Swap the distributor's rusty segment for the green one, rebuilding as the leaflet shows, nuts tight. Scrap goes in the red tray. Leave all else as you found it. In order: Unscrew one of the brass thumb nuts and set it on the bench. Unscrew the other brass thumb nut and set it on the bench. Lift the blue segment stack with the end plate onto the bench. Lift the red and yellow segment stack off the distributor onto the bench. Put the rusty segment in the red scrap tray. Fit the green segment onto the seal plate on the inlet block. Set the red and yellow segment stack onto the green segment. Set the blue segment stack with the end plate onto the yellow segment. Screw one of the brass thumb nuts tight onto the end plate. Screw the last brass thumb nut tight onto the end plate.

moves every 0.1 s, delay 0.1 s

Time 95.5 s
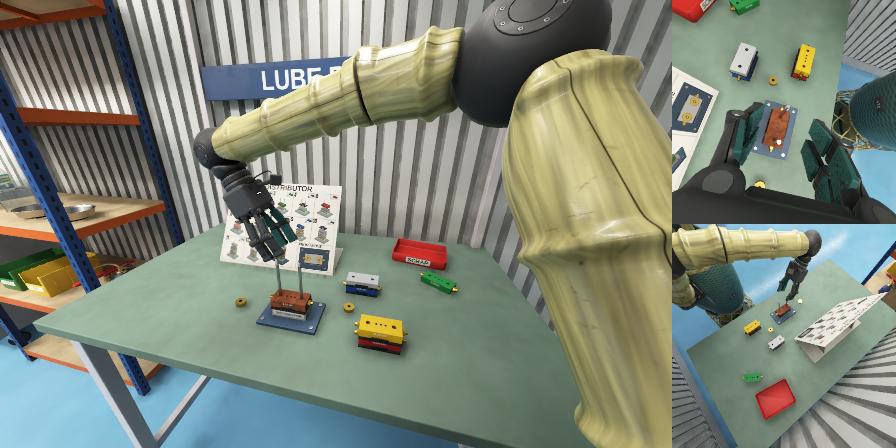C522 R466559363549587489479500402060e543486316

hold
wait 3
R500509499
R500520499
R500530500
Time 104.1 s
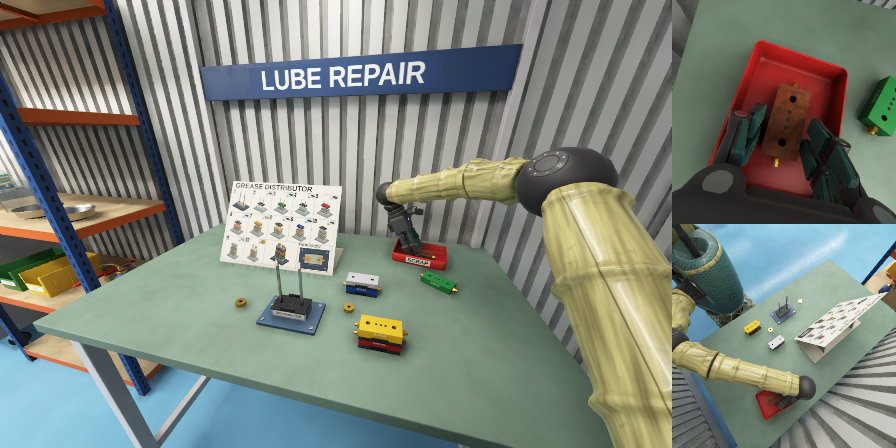C522 R570601437546587481461500408056e589521342

hold
R500494499
R500488499
R499482500
R499480499500501500504
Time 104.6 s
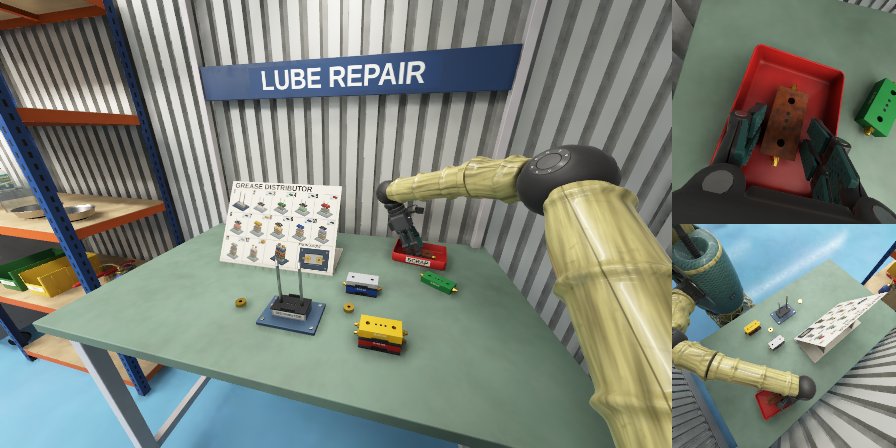C522 R570597437546587481461500408056e588519341

R500482493500503500500
R501486484500506500500
R502489469500510500500e516486484
R502492455499513500500e524482477
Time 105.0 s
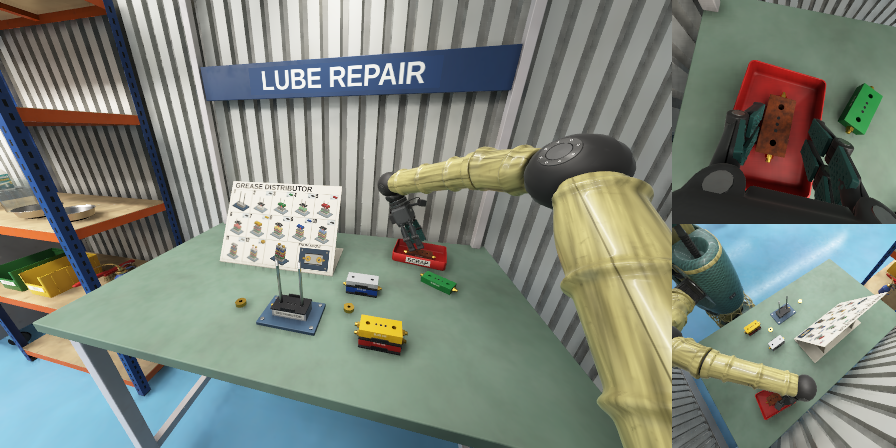C523 R571591429544587477453501412060e592513336

R503494445499515500500e528479472
R503497441500515500500e529479469
R502500447499514500500e526484472
R502502456499513500500e520489478
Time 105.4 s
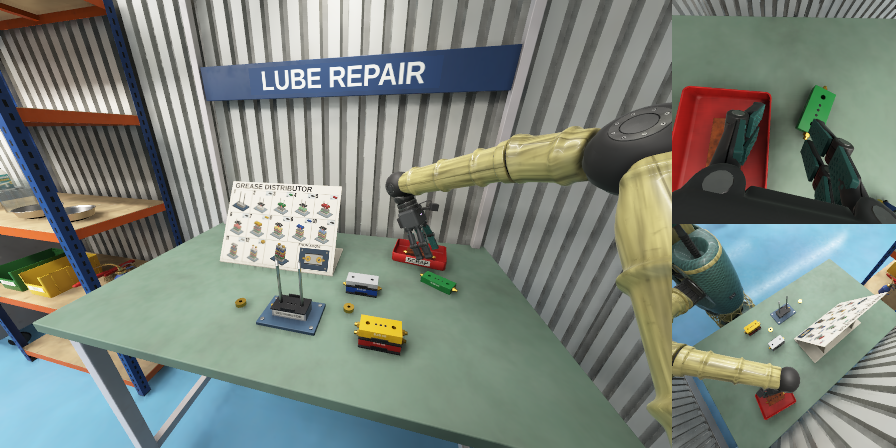C522 R572590408539587469437501422060e604505323

R501504470499510500500
R500505481499507501500
R500505491499504501500
R500504497499502500500
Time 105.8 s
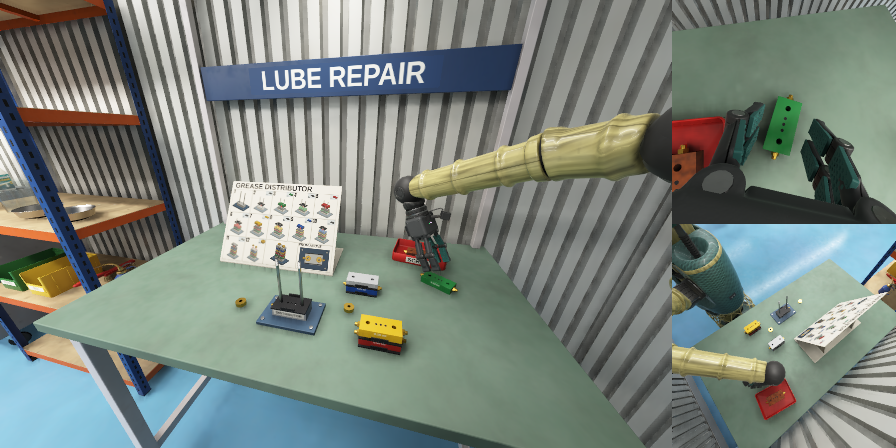C522 R573591396535587464427500431060e608502319

hold
hold
hold
hold
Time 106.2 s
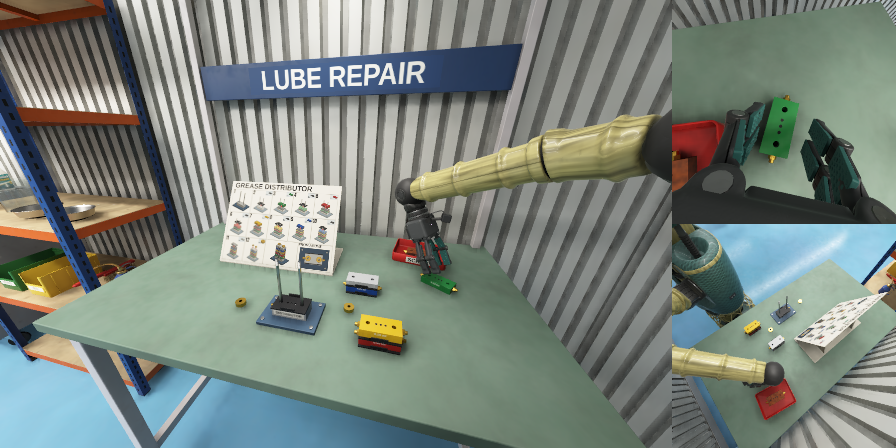C522 R573592396534586463427500432060e608503319

hold
hold
R500500500
hold
hold
R500500500
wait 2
R499505501
R498511503500499500500
R498517503500498500500
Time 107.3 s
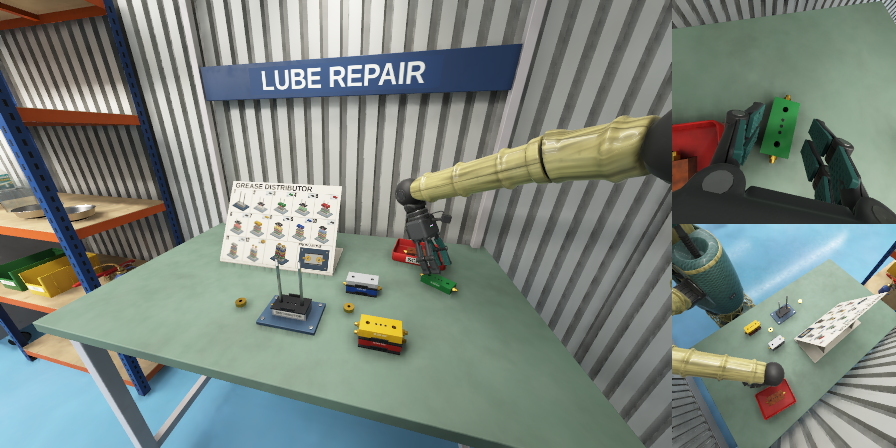C522 R573595397534586463427500431060e608504320

R499518501e502508506
R500514500
R500510500
R499505499
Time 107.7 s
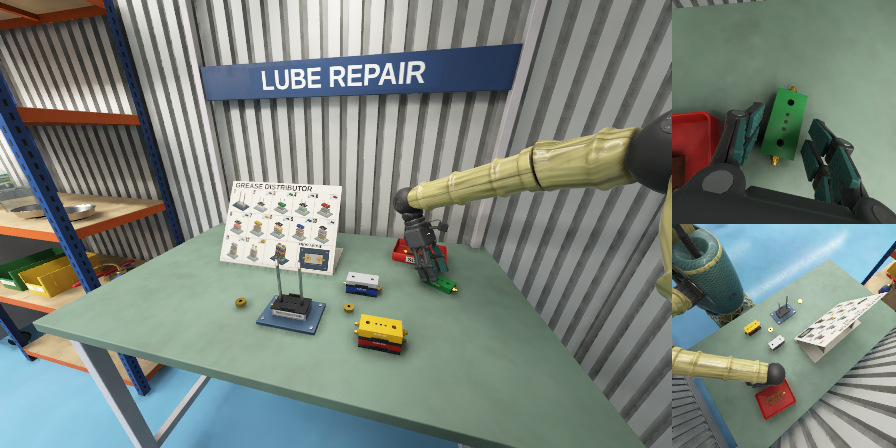C522 R572601397535586464428500431060e608506322

R499502499
hold
R500500500500500500473
hold
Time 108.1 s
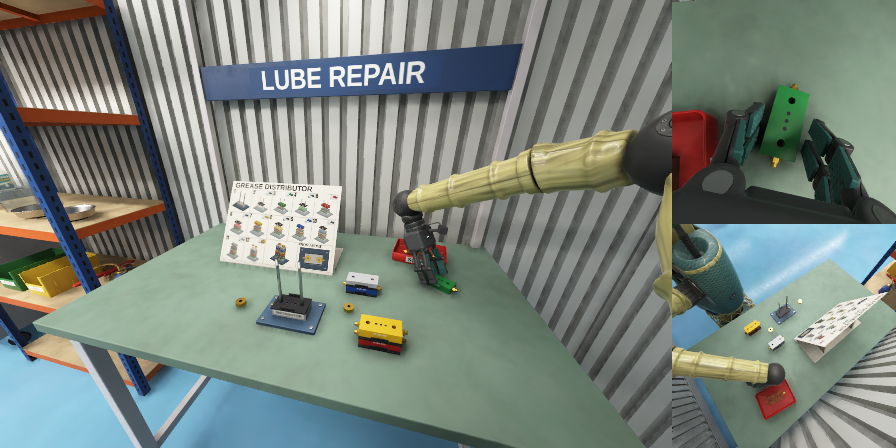C522 R572602397535586464428500431060e608506322

hold
hold
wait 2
R500497500
R498495500
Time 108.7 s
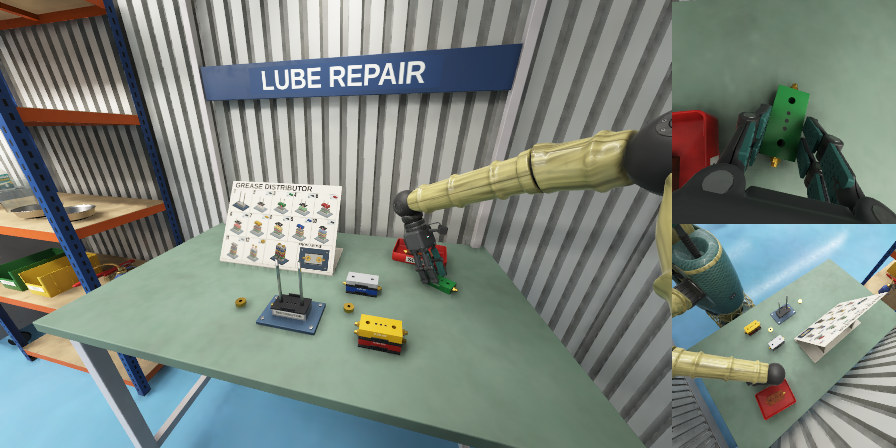C522 R572602397535586464428500431044e608506322

R493488499500499500500
R484482498500497500500
R469476497500495500500e484489500
R455472497500494499500e475487503
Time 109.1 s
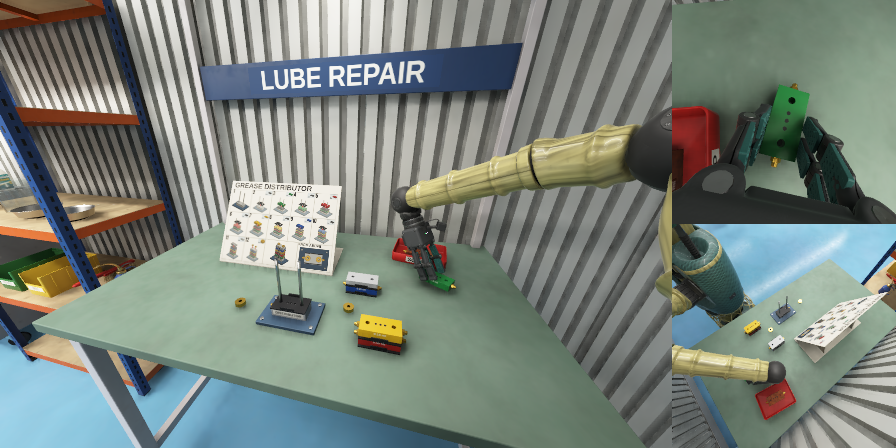C523 R568597396535587465430500429044e604503321

R447471497500493499500e468486504
R443472495499492500500e465487504
R442472494499492500500e464487503
R443473494500493500500e464488503
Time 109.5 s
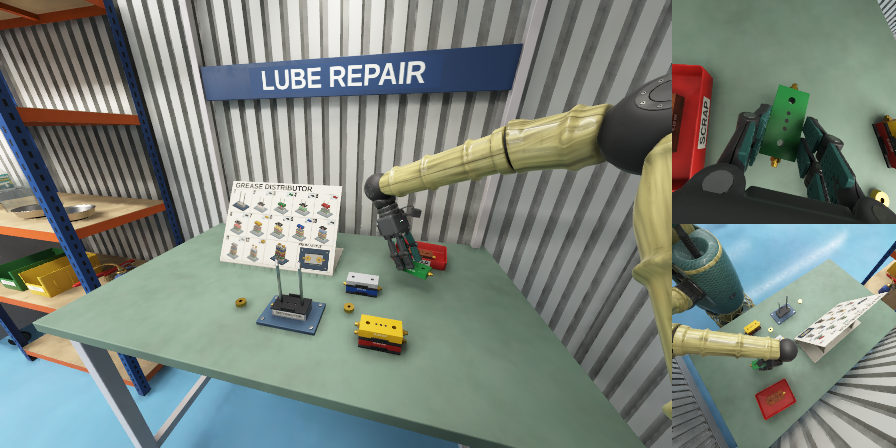C523 R545585394539587469439500421044e590497323

R443473491500493500500e465488501
R444474488500492500500e465488499
R444473485500492500500e465488497
R445473483499492500500e465489496
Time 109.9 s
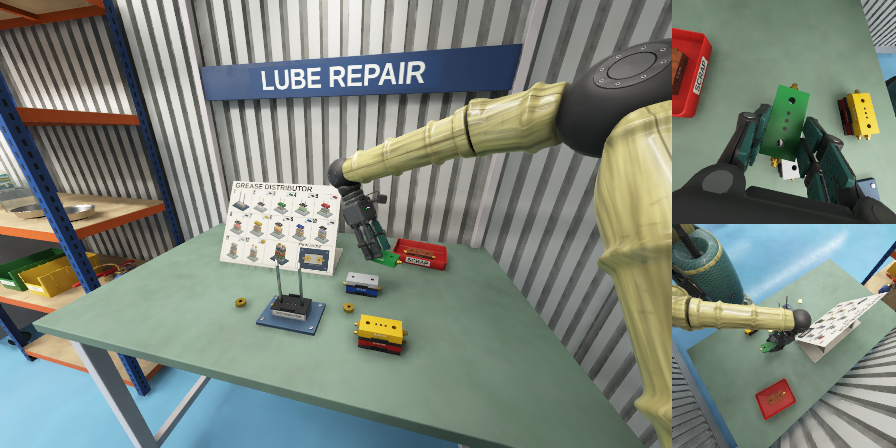C523 R520575390543587474448500414044e575492322

R446473481499493500500e466489494
R447474478500493500500e466489492
R448473475500492500500e467488490
R449473473500492500500e468488489
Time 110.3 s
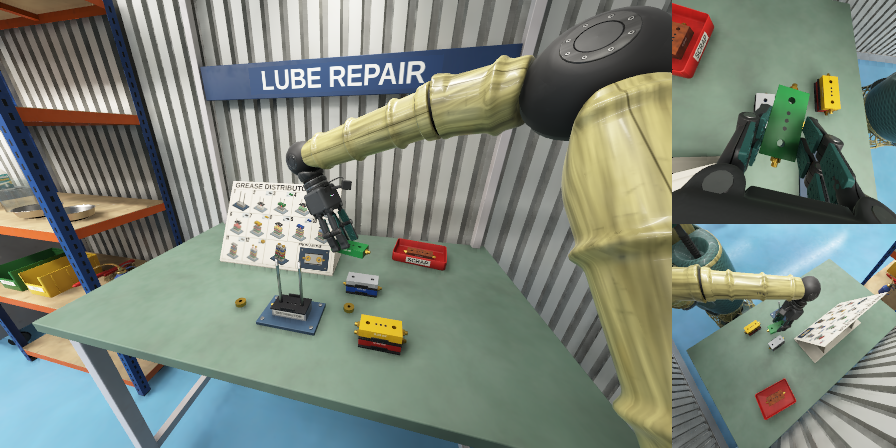C523 R494562379546587480460500408044e560487319

R449476472500492500500e467490489
R450480471500492499500e467492490
R454488473499492500500e469495492
R461497478499492500500e473498495
